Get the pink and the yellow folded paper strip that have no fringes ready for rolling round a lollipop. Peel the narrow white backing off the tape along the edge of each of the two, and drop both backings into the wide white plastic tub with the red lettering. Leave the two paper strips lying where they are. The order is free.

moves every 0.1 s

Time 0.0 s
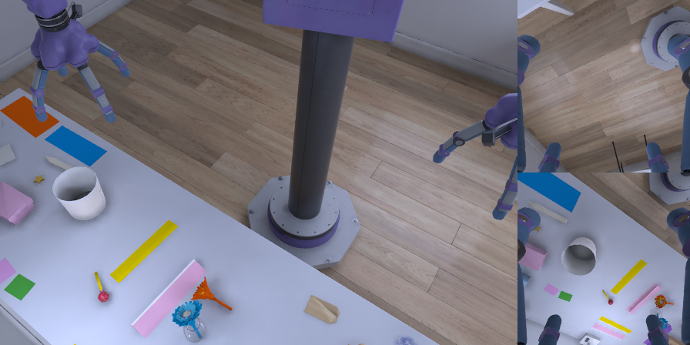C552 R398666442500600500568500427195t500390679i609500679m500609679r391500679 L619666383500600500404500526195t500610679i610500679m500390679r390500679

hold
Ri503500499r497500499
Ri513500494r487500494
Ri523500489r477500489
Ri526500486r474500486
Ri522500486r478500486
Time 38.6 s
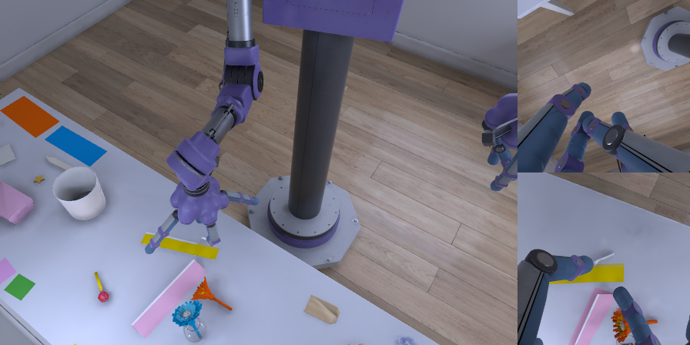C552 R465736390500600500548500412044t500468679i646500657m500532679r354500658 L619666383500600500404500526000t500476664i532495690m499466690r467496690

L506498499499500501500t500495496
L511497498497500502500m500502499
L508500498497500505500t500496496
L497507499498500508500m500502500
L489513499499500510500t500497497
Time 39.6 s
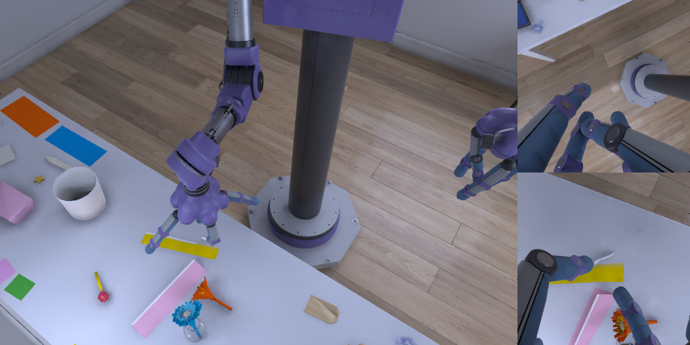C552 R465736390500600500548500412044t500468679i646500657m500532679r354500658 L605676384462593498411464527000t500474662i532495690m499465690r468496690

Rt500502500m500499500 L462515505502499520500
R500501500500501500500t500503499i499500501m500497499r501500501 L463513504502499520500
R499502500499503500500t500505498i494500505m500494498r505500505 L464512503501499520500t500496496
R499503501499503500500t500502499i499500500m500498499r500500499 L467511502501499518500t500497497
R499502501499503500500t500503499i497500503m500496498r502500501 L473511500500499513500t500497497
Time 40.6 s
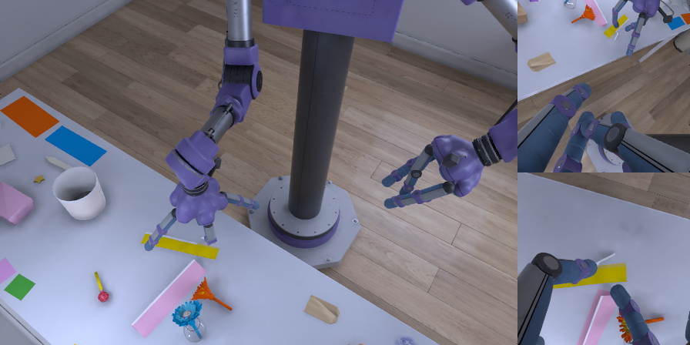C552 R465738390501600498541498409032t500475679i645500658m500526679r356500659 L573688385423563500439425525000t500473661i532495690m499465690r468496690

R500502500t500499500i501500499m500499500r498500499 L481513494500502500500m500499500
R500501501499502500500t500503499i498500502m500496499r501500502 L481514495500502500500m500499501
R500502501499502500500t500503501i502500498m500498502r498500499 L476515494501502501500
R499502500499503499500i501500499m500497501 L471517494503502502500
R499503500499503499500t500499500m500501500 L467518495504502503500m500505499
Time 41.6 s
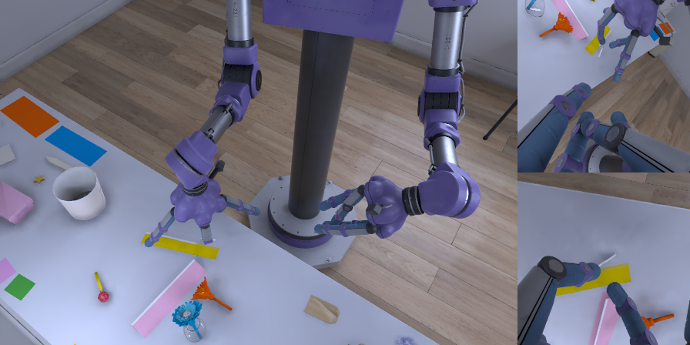C552 R464740391501600495530495405017t500481677i643500661m500518676r360500663 L536708380416551517452415521000t500474662i532495690m499465690r468496690

R499503501498505500500i494500505r503500502 L449523493505505505500
R499504501499505500500i494500505m500499500r503500502 L449522492504505505500
R499503500499504499500i496500503r505500504 L449522492504505504500
R499503500498504499500r507500504 L449522492503504503500
R498503501498504499500r505500503 L449522492503504503500
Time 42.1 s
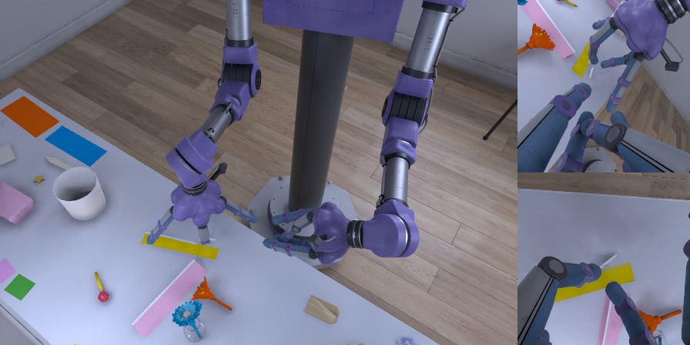C552 R463742391501600492522492403015t500482677i634500668m500517676r366500668 L508719377414541531463409518000t500474662i532495690m499465690r468496690

R499503501499504499500r501500501 L449523493503504502500
R499504501499504500500r504500502 L449523495502503501500
R499504501499505500500r504500502 L452522501502503500500
R499503501498505499500r501500500 L457521505501502499500
R499503501498504499500r502500501 L464523507500501499500
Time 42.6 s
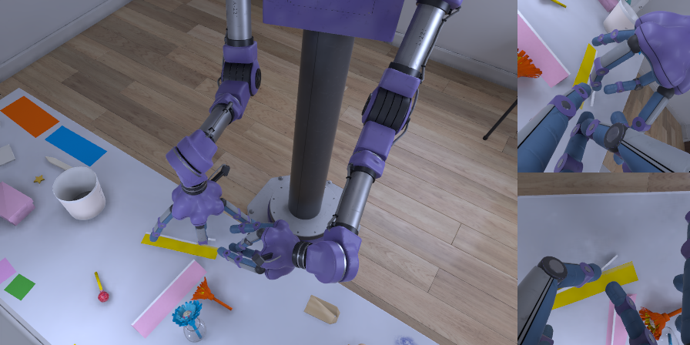C552 R463744391501599489514489402015t500482677i632500669m500517676r372500671 L481731378416537540467407516000t500474662i532495690m499465690r468496690

R499503501499503499500r502500501 L471524510
R500502500499502500500 L480523508
L488521504
L494515501
L498510500
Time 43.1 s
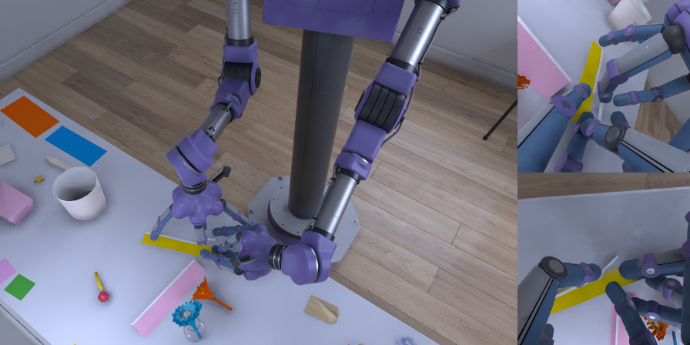C552 R463745392501599488511488401015t500482677i632500669m500517676r374500672 L471742382416537540467407516000t500474662i532495690m499465690r468496690

L500506499
L501503499m500502500
Lt500499499
Lm501501500
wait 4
Lm502501500
hold
hold
hold
Lm502501499
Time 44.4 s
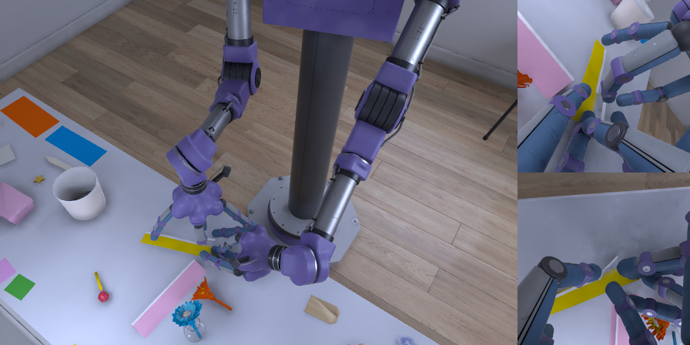C552 R463745392501599488511488401015t500482677i632500669m500517676r374500672 L471743382416537540466407516000t500475663i532495690m499468690r468496690

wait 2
Lm501501500
Lm502503499
hold
Lm502502500
Lm501500501
hold
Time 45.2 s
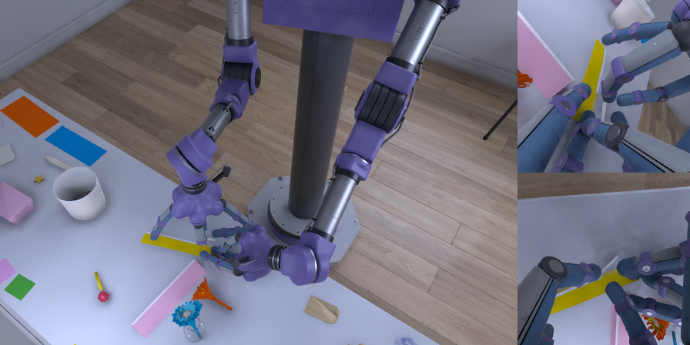C552 R463745392501599488511488401015t500482677i632500669m500517676r374500672 L471743382416538540466407516000t500475663i532495690m499468690r468496690

hold
Lm501500500
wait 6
Lm501500499
hold
hold
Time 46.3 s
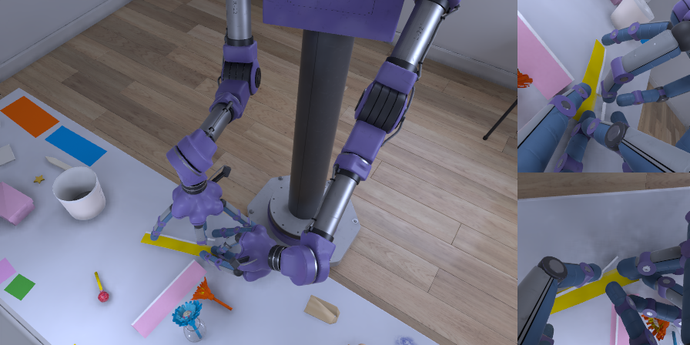C552 R463745392501599488511488401015t500482677i632500669m500517676r374500672 L471743382416537540466407516000t500475662i532495690m499469689r468496690

Lm501501499
Lm501499501
Lm501498501
Lm501499501
hold
hold
hold
hold
hold
hold
hold
hold
hold
hold
hold
hold
Lm501501500
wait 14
R499506500
R499512499t500502499i501500499m500497499r502500501
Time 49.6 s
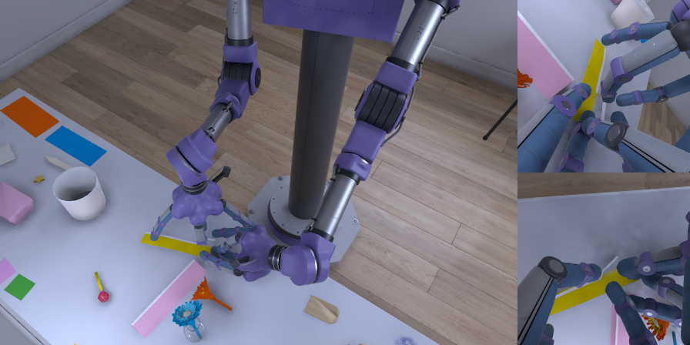C552 R463745392501599488511488401015t500482677i632500669m500517676r374500672 L471743382416537540466407516000t500475663i532495690m499468690r468496690

R499513500i499500500r505500503
R500509500t500502499i499500501m500497499r507500504
R500505500t500497502i516500487m500505503r479500485
R500502500t500499501i516500488m500501501r480500487
Rt500498502i515500488m500504503r479500485
